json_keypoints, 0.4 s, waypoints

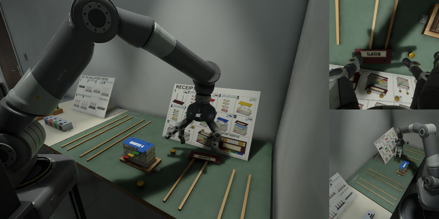R 311 -520 78, -9 9 -99, 32 95 6, 106, tips 0 -69 176, 30 123 158, 0 61 178, -30 121 160. Base. Camera -286 -436 449, 93 7 -35, 7 -100 -3
{"arm": {"points": [321.6, -531.2, 196.8, 290.7, -580.0, 74.2, 331.0, -460.9, 81.3], "thumb": [0.0, -68.6, 176.0], "index": [30.3, 123.0, 157.9], "middle": [0.0, 60.6, 178.2], "ring": [-30.3, 120.8, 160.5]}, "base": [0.0, 0.0, 0.000]}

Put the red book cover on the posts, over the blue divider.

{"arm": {"points": [327.7, -555.1, 171.5, 296.7, -606.4, 49.5, 333.8, -484.3, 55.6], "thumb": [0.0, -66.5, 176.0], "index": [30.3, 124.6, 156.5], "middle": [0.0, 64.6, 178.1], "ring": [-30.3, 125.4, 156.2]}, "base": [0.0, -0.1, 0.000]}
